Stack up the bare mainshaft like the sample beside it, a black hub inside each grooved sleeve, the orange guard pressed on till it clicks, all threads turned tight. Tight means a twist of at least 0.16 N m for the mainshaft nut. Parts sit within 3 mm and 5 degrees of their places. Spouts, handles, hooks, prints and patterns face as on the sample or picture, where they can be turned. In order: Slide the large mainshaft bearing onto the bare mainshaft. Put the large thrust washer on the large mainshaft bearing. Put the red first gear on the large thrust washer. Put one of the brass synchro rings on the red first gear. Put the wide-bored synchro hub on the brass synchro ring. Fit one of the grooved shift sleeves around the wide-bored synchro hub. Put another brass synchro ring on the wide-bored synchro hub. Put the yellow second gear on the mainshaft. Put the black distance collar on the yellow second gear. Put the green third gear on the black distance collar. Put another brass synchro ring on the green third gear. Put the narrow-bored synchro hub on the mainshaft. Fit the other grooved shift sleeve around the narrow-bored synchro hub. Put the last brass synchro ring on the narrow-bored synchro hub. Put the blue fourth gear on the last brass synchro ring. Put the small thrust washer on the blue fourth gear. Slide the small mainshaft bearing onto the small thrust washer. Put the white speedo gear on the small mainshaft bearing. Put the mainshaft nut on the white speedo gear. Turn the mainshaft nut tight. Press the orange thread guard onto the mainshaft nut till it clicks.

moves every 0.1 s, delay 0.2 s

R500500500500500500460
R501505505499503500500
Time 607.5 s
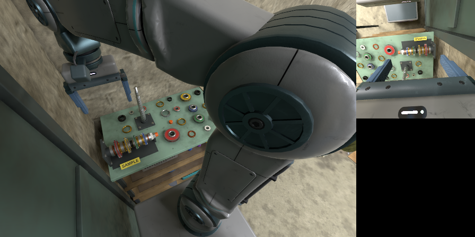C549 R450574331501600500409500458110e520517277

R503514514498508499500
R505523523496512499500
R507528529495516499500
R507530531494518499500
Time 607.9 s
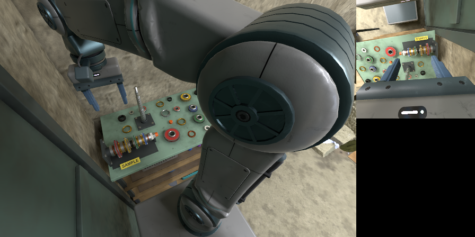C549 R451580336501600496405500468070e517517280

R507531531494518499500
R506531531494517499500
R505530531493517500500
R505530532494518500500
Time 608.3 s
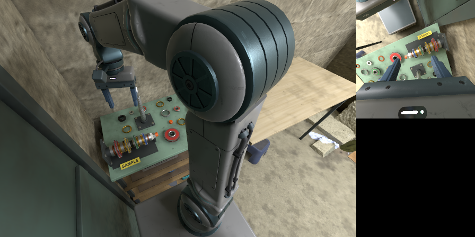C549 R454593349501599487400500494070e509519290

R505530534494518500500
R505530534494517501500
R506531535494517502500
R505530535494518502500
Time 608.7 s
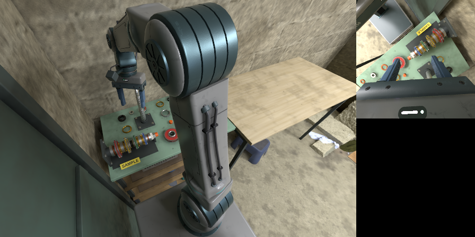C549 R457607364496597477402500521070e501523304

R505530535494518502500
R505531534495518503500
R506531535495518503500
R506530535495517504500
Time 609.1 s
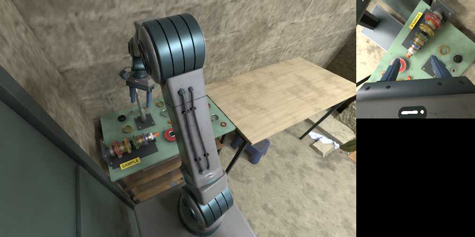C549 R459620379485595471411500546070e496530319

R505530535495517504500
R506530535496518504500
R506530535496518505500
R506531536496518505500
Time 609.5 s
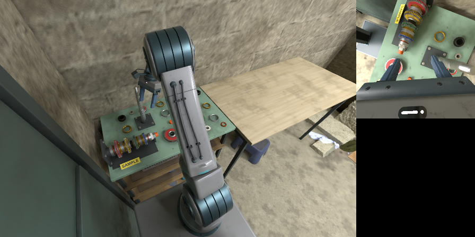C549 R462633394472591470426500568070e495539334

R506531536496518505500
R506531535497518505500
R506530535497517506500
R505529534497517506500
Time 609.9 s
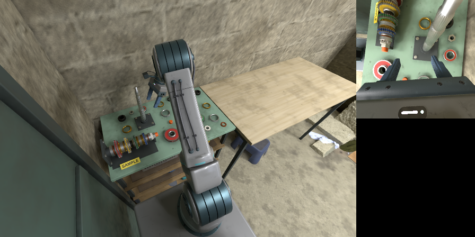C549 R465647409458587474447500585070e497552348

R502529533498518506500
R495526530499518506500
R488523526499518506500
R479520521499518507500
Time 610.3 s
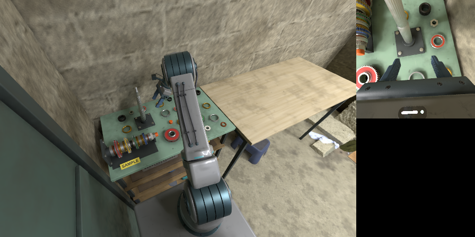C549 R465660423445582483471500596070e501564358

R470516516499518507500
R462513512500518506500
R457511509500518506500
R460509508500516506500
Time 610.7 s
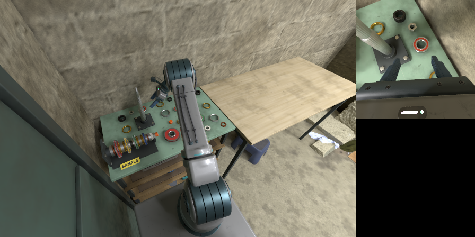C549 R453668431435576498498500600070e499570361

R467507506501513505500
R478505503501508503500
hold
R499500501500501500500
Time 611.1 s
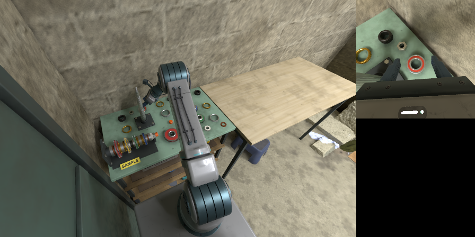C549 R439671434431571512517500599070e495572361

hold
hold
R500505500
R499513500501500501500
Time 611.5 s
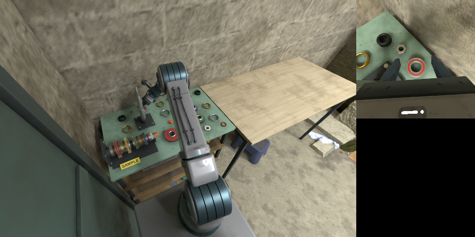C549 R439671434431571512518500598070e495572361

R499520500
R499522499
R499521500
R499518500
